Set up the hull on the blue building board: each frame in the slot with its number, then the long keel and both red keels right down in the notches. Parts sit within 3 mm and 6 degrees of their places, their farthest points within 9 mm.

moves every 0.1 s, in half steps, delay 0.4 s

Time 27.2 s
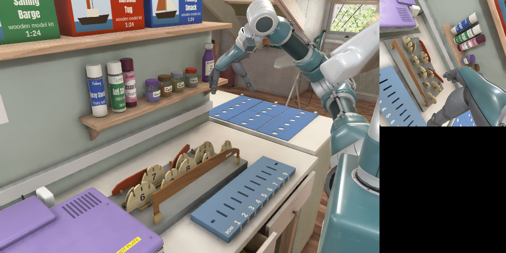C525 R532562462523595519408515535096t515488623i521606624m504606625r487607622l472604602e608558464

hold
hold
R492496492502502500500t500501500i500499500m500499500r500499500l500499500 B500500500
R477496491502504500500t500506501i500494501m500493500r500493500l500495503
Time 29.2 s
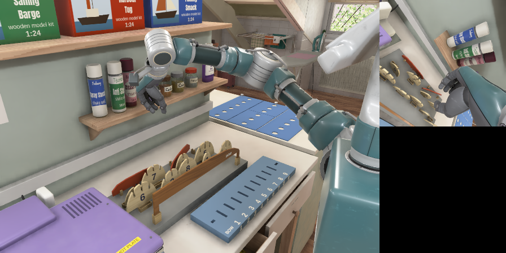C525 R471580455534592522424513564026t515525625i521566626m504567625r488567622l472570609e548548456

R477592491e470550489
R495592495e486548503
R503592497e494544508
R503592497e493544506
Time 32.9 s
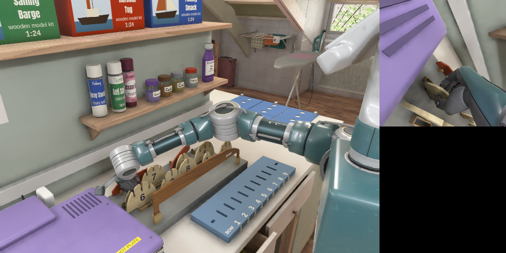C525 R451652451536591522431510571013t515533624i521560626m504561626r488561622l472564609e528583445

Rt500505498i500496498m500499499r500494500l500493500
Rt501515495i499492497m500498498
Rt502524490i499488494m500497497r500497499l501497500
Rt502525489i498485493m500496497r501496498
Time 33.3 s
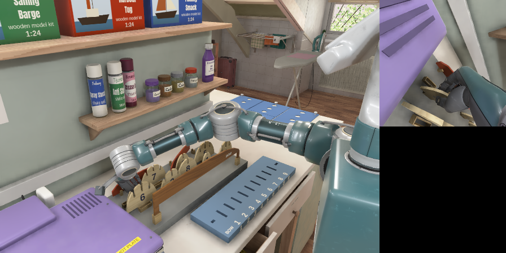C525 R451652451536591523431510571004t515535625i521553626m504554626r487554622l472556609e528583445

Ri498484493m500495498l500498500
Rt502523491i499483493
Ri501481493m501495498
Rt501522491i501481492r500498499
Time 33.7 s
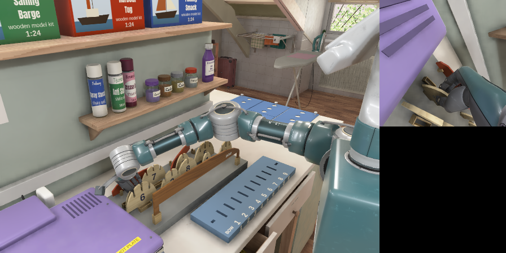C525 R451652451536591523431510571001t516537624i521554626m504553624r487551623l472551609e528583445

hold
hold
hold
hold
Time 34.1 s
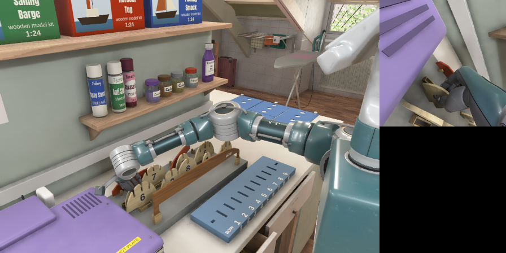C525 R451652451536591523431510571000t516538624i520555627m504552624r488549622l472549609e528583445

Ri503489496l499504500
hold
Ri502488496l499504500
Rt500521491i501486495l500504500
Rl500504500
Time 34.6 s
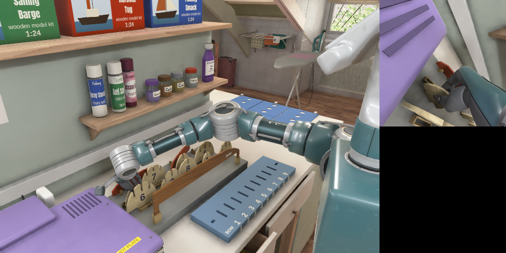C525 R451652451536591522431510571000t516538624i517554626m504552624r487549622l472549609e528583445

Ri501489496l500504500
R501500498
hold
hold
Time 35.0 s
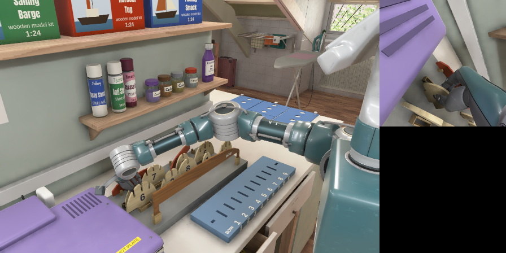C525 R451652451536591522431510571000t516539624i519556627m504553625r487549622l471554609e528583445

R501488498e495490497
R501470498
R501438498
R506412500500498500500
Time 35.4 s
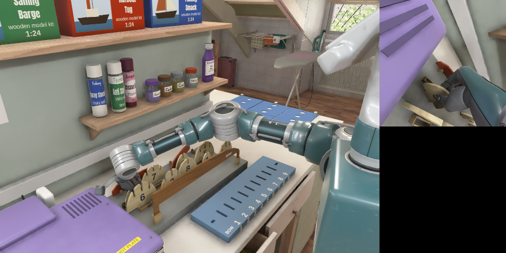C525 R451652451536591523431510571000t516539624i520556627m504553625r487549622l471558609e528583445

R524400504500490500500
R546400511500482500500e554438548
R565406521499476502500
R576412524498470500500
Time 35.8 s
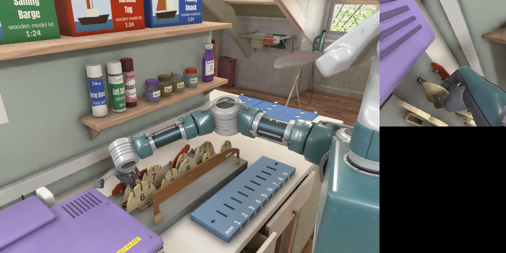C525 R451641451536591523430510571000t517540624i520556627m504553625r487549622l471558609e530577447

R583420524500468500500
R584426524500466500500
R591450526498464500500
R596474529498462500500e628500550
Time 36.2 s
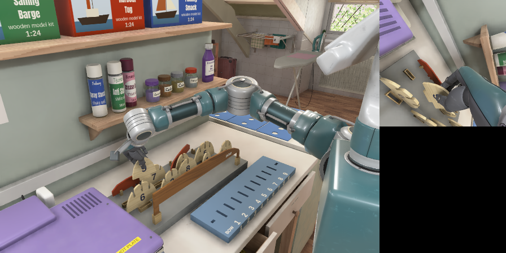C525 R463621455531591528419509558000t517540624i520556627m504553625r487549622l471558609e545565460

R601492532498460500500
R601496530498460500500
R601498530498462500500
R599498531500462502500
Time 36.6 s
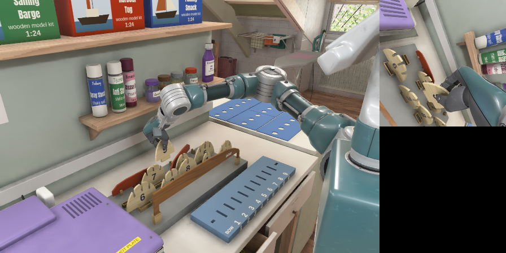C525 R482610462522591535407509535000t517540624i520556627m504553625r487549622l471558609e570562472

R599500531500460502500
R599498533498460500500
R599498533498460500500
R599498533498460500500
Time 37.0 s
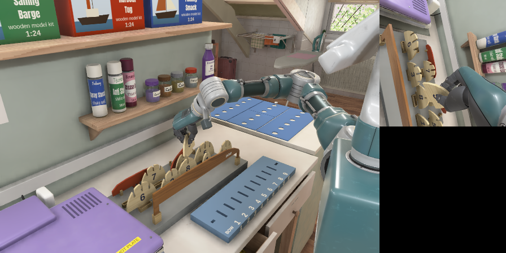C525 R503610469510592539401508506000t517540624i520556627m504553625r487549622l471558609e600568476

R599496533500460502500
R599498533500460502500
R599498533500460500500e578544451
R600498535500460500500e566544452
